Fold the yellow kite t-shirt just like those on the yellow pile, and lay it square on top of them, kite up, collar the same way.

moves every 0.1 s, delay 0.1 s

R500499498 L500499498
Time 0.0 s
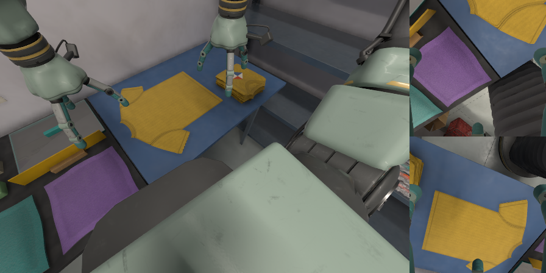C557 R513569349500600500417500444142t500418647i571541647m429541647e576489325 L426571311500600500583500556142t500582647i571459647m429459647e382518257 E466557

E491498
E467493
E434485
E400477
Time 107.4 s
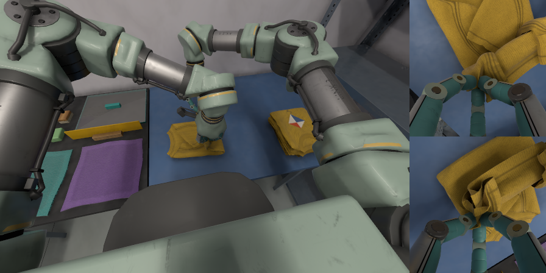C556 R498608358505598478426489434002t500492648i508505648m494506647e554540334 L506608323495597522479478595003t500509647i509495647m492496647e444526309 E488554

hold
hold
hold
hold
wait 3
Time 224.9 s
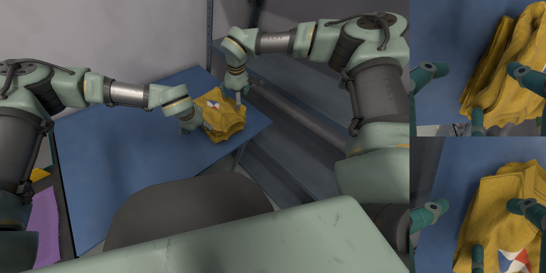C555 R531610374519597515416524451081t500451647i542524647m458524647e577536327 L489618343519589541490460591080t500548647i541476647m459476646e411547306 E488554

L505499503
L504499502
L503499502
hold
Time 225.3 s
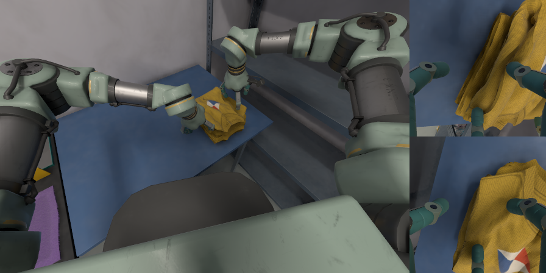C555 R531610374519597515416524451081t500451647i542524647m458524647e577536327 L491618345519589542490459591080t500548647i541476647m459476646e413547307 E488554

L501499500
hold
hold
Lm499501500
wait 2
L500499499
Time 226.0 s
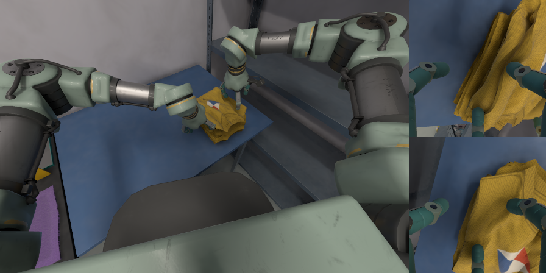C555 R531610374519597515416524451081t500451647i542524647m458524647e577536327 L491618345519589542490459591080t500548647i541476647m458477646e413547307 E488554

L501499500
L502500501
L503500501
L503500501m499499501
L502499501
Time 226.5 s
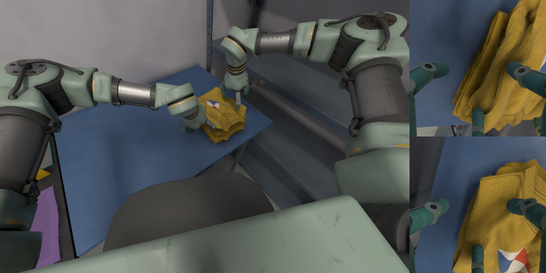C555 R531610374519597515416524451081t500451647i542524647m458524647e577536327 L492618346519589542490459591080t500548647i541476647m458477646e414548307 E488554

L502499501m500499500
L501498501
L501496500
L500493499
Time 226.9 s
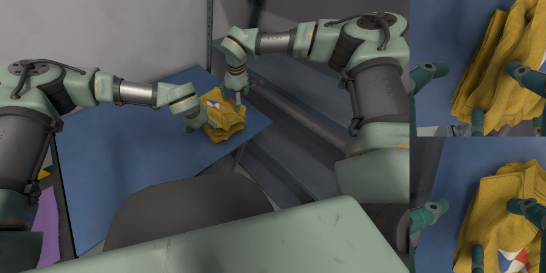C555 R531610374519597515416524451081t500451647i542524647m458524647e577536327 L493618346519589542490460591080t500548647i541476647m459476647e415548307 E488554

L500490499
L499487498
L498484498
L496483497499500500500
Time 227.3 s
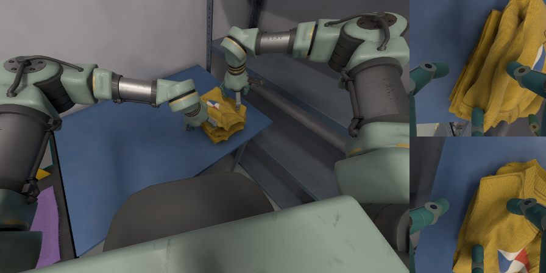C555 R531610374519597515416524451081t500451647i542524647m458524647e577536327 L493615346519589542490459591080t500548647i541476647m458476647e415546307 E488554

L495482496497500500500
L493481495495499500500
L492481493493499500500
L489481490492499500500
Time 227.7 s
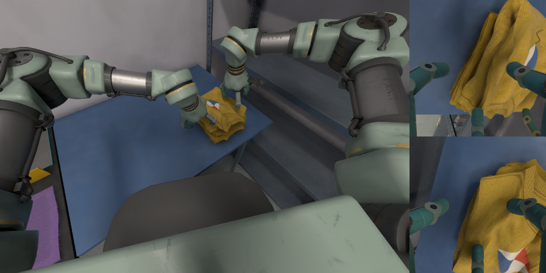C555 R531610374519597515416524451081t500451647i542524647m458524647e577536327 L491610345519590539489463592080t500548647i541476647m458475647e413542307 E488554

L486481488491499501500
L482481486490500501500
L480482483490500501500
L477482481490499500500e481486490
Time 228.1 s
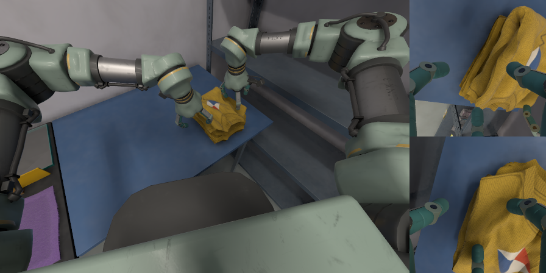C555 R531610374519597515416524451081t500451647i542524647m458524647e577536327 L488605342518593531489470595080t500548647i541476647m458475647e410538305 E488554

L475484479491499500500
L474485478491499500500
L475487478492500501500
L477490481493500501500
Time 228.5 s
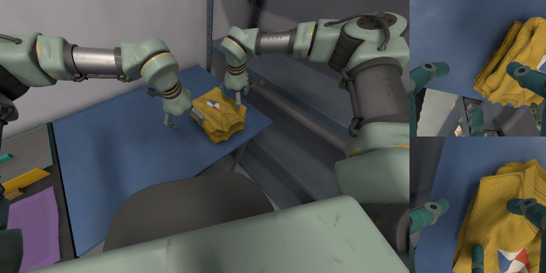C555 R531610374519597515416524451081t500451647i542524647m458524647e577536327 L479600335518596520488482598080t500548647i541476647m458475647e404534301 E488554

L480492483494500501500
L484494486495499500500
L488495489
L492496492498500500500
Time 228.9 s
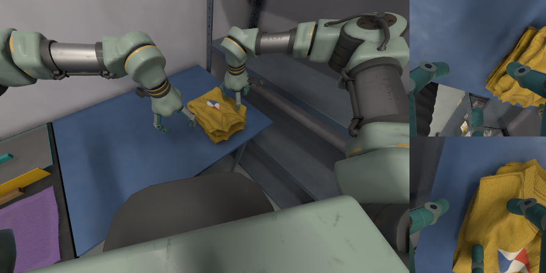C555 R531610374519597515416524451081t500451647i542524647m458524647e577536327 L473598330517598514488488599080t500548647i541476647m458475647e398532298 E488554

hold
L498498498499500500500
hold
hold
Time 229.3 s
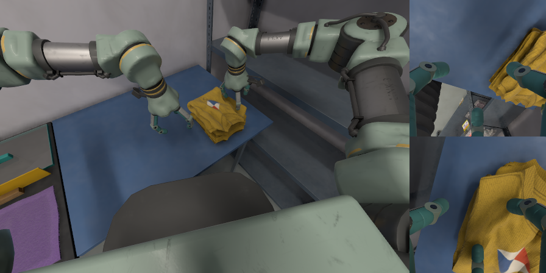C555 R531610374519597515416524451081t500451647i542524647m458524647e577536327 L472597329517598513488489599080t500548647i541476647m458475647e396531297 E488554

hold
R497499499
R494500499500499500500
R492500499499498500500
R490500499499497500500
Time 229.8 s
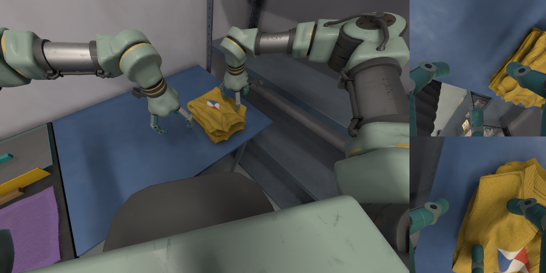C555 R530610374519597515416524451081t500451647i542524647m458524647e577536327 L472597329517598512488490599080t500548647i541476647m458475647e396531297 E488554

R490500499499496500500
R489500499499496501500
R489500499499496501500
R488500498499496501500 L500499498
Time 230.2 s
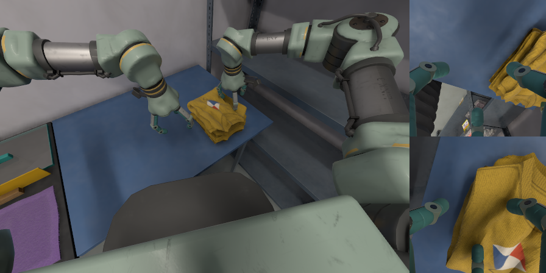C555 R527610374518597515418523447081t500451647i542524647m458524647e574536328 L472597329517598512488490599080t500548647i541476647m458475647e396531297 E488554

R488500498499496501500
R487501497499496501500
R487501497
R487501496
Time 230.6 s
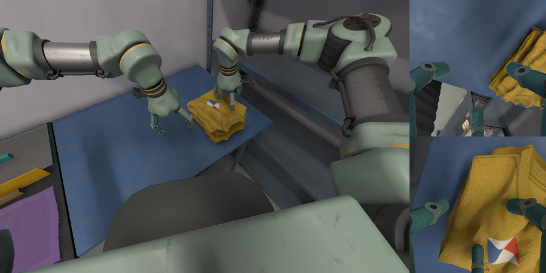C555 R523611374516598514420521444081t500451647i542524647m458524647e572537329 L472597329517598512488490599080t500548647i541476647m458475647e396531297 E488554

R487501495
R487501494
R487500494
R487500493
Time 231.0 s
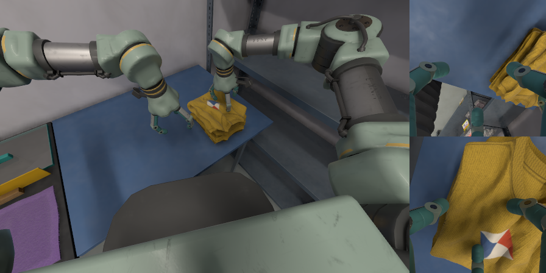C555 R519612372516598514421521442081t500451647i542524647m458524647e569538329 L472597329517598512488490599080t500548647i541476647m458475647e396531297 E488554

R486500493
R487500492
R487499492
R487499491
